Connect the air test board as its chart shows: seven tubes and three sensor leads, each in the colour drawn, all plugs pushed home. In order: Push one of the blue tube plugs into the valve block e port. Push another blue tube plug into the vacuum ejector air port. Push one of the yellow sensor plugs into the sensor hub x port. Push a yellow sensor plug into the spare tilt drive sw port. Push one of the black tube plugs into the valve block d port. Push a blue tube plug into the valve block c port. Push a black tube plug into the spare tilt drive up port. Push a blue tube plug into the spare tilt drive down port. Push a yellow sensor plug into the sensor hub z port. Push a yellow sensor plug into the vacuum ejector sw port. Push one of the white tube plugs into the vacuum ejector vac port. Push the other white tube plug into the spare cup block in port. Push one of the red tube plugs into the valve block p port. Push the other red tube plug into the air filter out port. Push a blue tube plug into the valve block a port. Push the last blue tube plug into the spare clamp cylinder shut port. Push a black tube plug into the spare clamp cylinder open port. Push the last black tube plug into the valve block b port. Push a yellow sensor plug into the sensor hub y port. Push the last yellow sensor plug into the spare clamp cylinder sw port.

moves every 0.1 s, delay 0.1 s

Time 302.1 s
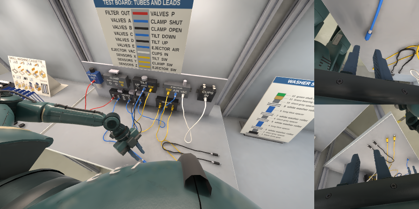C545 R622582258472593525432500426028e621558176 L483637292545582464561501579028e393557300 E515545

L501510500
hold
hold
L503507499500501500500
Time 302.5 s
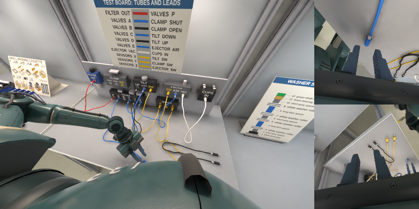C545 R622582258472593525432500426028e621558176 L483640292545582465561500579028e394559300 E515545

L506514497500502500500
L506519496
L504518497
L502514498
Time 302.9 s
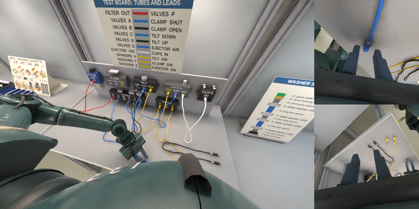C545 R622582258472593525432500426028e621558176 L485646291544582464563501578028e397562302 E515545

L501509499501500500472
hold
hold
hold
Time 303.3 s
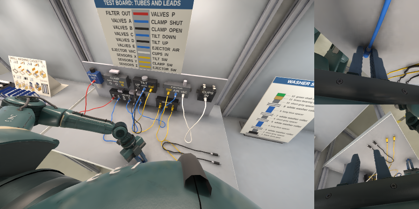C545 R622582259472593526432500426028e621558176 L485648290544582463563501578012e398564303 E515545

hold
hold
L500501501
L500493501
L498481502500499500500e493487499
